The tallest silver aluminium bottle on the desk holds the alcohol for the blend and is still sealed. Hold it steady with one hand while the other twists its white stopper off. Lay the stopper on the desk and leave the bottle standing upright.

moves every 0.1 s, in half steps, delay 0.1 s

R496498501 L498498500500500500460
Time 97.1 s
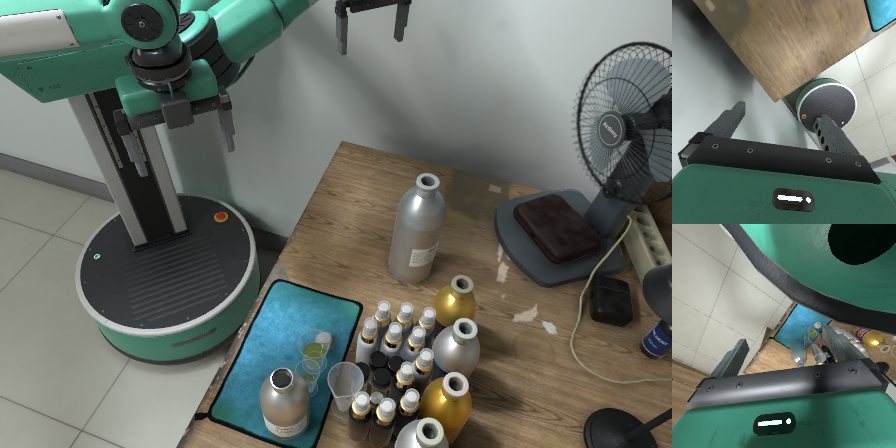C549 R451617383500600500590500543110e358569373 L520624472500600500410500457110e452595414

R493502497502502500500 L497498496500508500460
R490506491506506497500 L500498490500522500460e496510499
R482518479513514494500 L506496477500550500500e491510497
R474532464523524490500 L510496462500580500500e483502497
R477546459528530487500 L512496451500596498500e475490496
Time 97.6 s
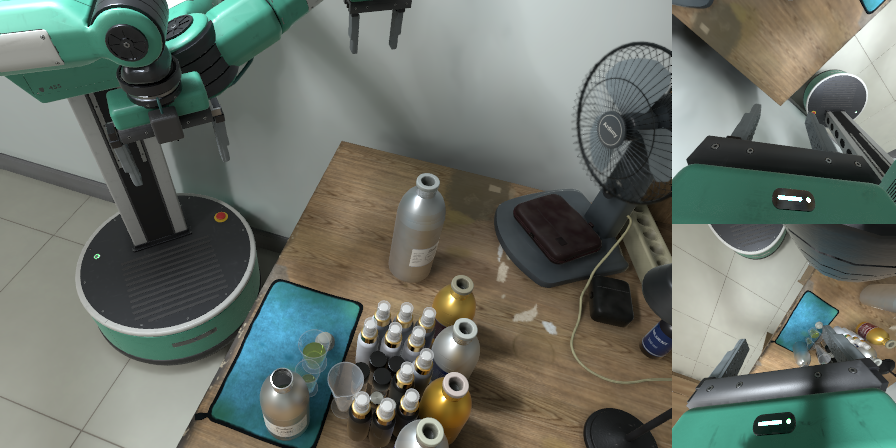C549 R450619380502600504592497538110e355572371 L521624469499600500403499475066e451596414

R486554464528530487500 L513498447500600498500e475484498
R502560477528530487500 L514498449500600500500
R521562490526530487500 L516498453500600500500
R537560502526530487500 L516498453500602500500
R547556512528528487500 L516498453500602498500
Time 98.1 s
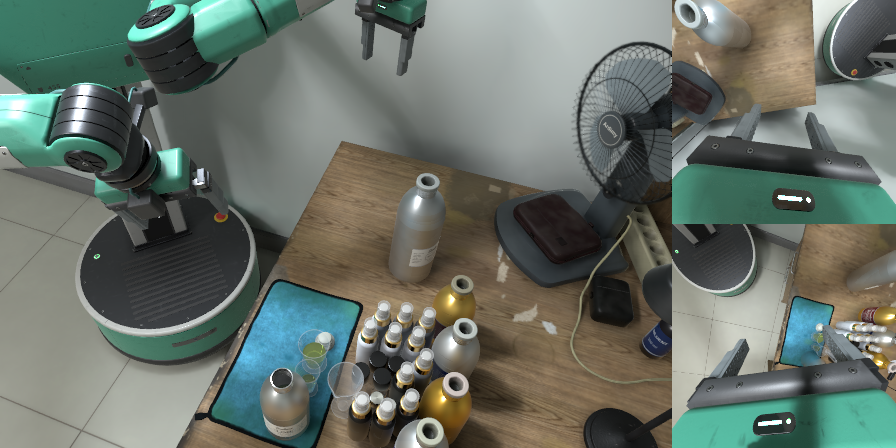C549 R450636372520593530597478504110e346589363 L525624454500600501429499571066e445592413

R552550520528528487500 L514498451498600498500
R555544525526530487500 L514498451498600500500
R558540529526530487500 L514500451500602500500
R560538530528530485500 L514500451500602500500
R562534530528530485500 L514500451500600500500
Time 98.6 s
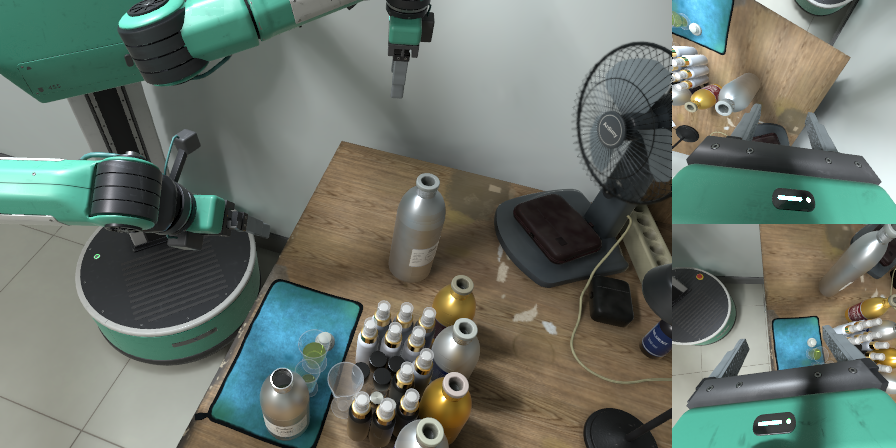C549 R465649378541580545591470470110e349605363 L530624440500600501518499598066e443589413

R562532530526530487500e522550512 L516500451498600498500e500486502
R562530532526530487500 L516500451498600498500e505484503
R563528534528530487500 L514502453500600500500
R564526532528530487500 L514502453500602500500
R564524530526530485500 L514502451500602500500
